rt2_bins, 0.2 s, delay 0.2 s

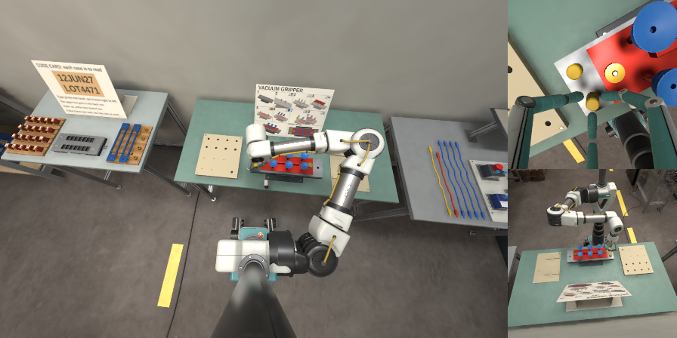R 454 -6 101, 0 0 -100, -89 -45 0, 32, tips 0 -22 199, 19 11 199, -19 11 199. Base. Camera 102 -4 956, 36 1 -93, 1 -100 0

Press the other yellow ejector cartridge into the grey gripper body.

0 128 128 128 128 128 128 215 128 130 128 126 127 128 130 127 128 128 128 128
